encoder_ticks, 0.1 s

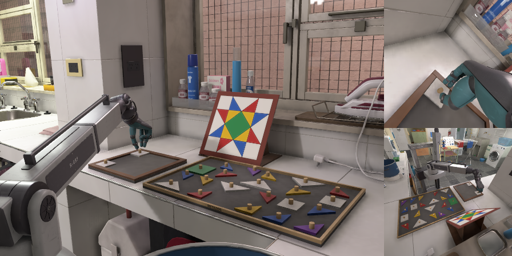R joints -17 100 209 -16 -67 26, 811 194 918, 0 0 -100, 99 -13 0, 22, tips 15 29 122, 23 66 123, 6 66 123, -8 31 78, -18 32 70. Torso joints 496. Base. Camera -388 -659 1307, 87 44 -21, 44 -90 -3
1859,3189,209,1868,1290,2345,22,15,29,122,23,66,123,6,66,123,-8,31,78,-18,32,70,496,0,0,2048

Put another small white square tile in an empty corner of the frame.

1870,3202,204,1872,1279,2335,23,15,29,122,23,66,123,6,66,123,-9,31,77,-18,32,71,496,0,0,2048
